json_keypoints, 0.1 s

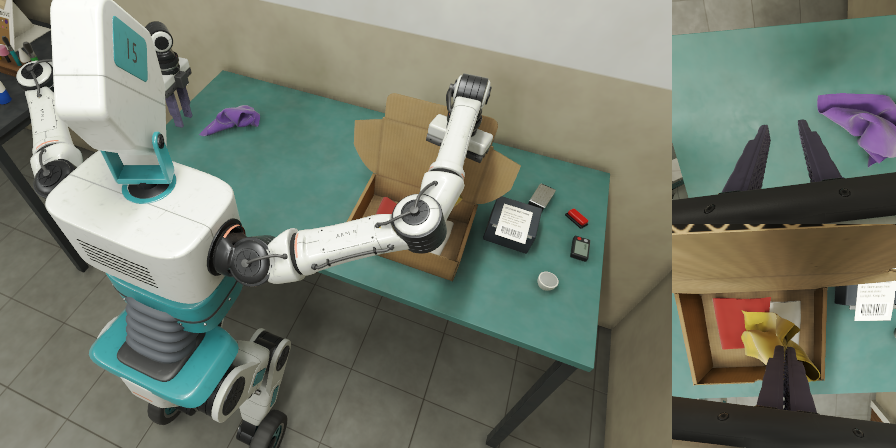R 462 -509 216, 0 0 -100, -18 -98 0, 3. L 494 296 128, 0 0 -100, 100 7 0, 39. Base. Camera -360 -579 1018, 58 25 -77, 40 -91 1
{"right": {"points": [461.5, -508.6, 335.7, 463.8, -497.4, 215.7, 459.7, -519.7, 215.7]}, "left": {"points": [494.3, 295.6, 247.9, 523.4, 297.8, 127.9, 465.1, 293.4, 127.9]}, "base": [0.0, 0.0, 0.000]}

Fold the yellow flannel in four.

{"right": {"points": [461.1, -521.4, 326.7, 463.4, -511.6, 206.7, 459.4, -531.2, 206.7]}, "left": {"points": [494.2, 295.6, 247.9, 523.4, 297.8, 127.9, 465.0, 293.4, 128.0]}, "base": [-0.1, 0.0, 0.000]}
